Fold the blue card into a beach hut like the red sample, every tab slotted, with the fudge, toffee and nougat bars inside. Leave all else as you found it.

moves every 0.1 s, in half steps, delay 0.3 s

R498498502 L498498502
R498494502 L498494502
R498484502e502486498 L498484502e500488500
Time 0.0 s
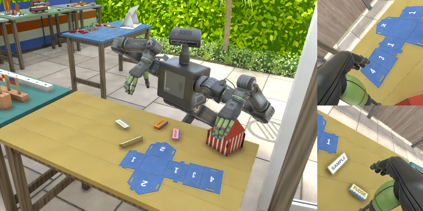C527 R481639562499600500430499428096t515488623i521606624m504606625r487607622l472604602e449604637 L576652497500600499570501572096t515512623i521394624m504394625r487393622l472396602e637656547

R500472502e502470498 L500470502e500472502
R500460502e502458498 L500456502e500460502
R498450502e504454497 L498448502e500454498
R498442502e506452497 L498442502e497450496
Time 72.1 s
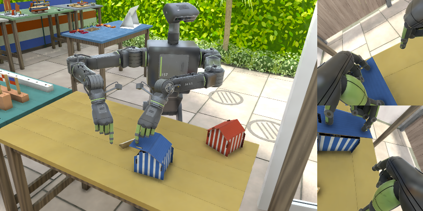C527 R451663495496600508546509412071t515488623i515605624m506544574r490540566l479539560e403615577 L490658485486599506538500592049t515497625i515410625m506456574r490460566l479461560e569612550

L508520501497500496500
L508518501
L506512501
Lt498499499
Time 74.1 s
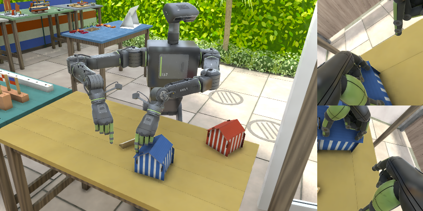C527 R451662495496600508546509412071t515488623i515605624m506544574r490540566l479539560e403615577 L491668485494600504538499593049t515497625i515410626m506456574r490460566l479461560e567616550

L511438517t505504500
L522436527t506499501
L535438535e552458498
L547450546
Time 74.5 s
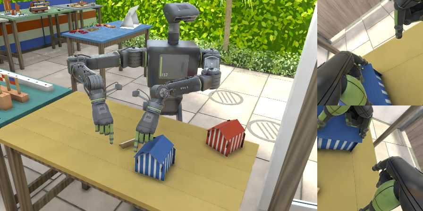C527 R451663495496600508546509412071t515488623i515605624m506544574r490540566l479539560e403615577 L491665485494600503538499593071t509512622i515395624m506456574r490460566l479461560e568614550

L554462553
L547474546
L533482534
L515492518
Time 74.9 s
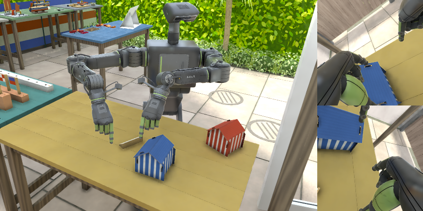C527 R451662495497600508546508412071t515488623i515605624m506544574r490540566l479539560e403615577 L497651493493600502538500592072t515512623i515394623m506456574r490460566l479461560e579606549

L505496507
hold
hold
hold
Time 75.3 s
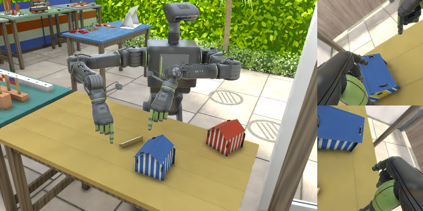C527 R451662495496600508546509412071t515488623i515605624m506544574r490540566l479539560e403615577 L504647500493600502538500592072t515512623i515394623m506456574r490460566l479461560e588603550

hold
hold
hold
hold
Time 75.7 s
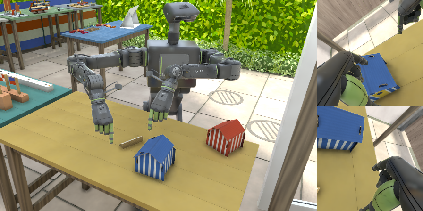C527 R451663495496600508546509412071t515488623i515605624m506544574r490540566l479539560e403615577 L504647500493600503538500592072t515512623i515394623m506456574r490460566l479461560e589603550

hold
hold
hold
hold
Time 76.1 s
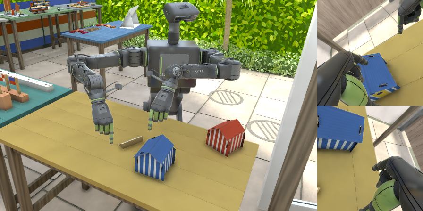C527 R451663495496600508546509412071t515488623i515605624m506544574r490540566l479539560e403615577 L504647500493600503538500592072t515512623i515394623m506456574r490460566l479461560e589603550

hold
hold
hold
hold
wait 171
done
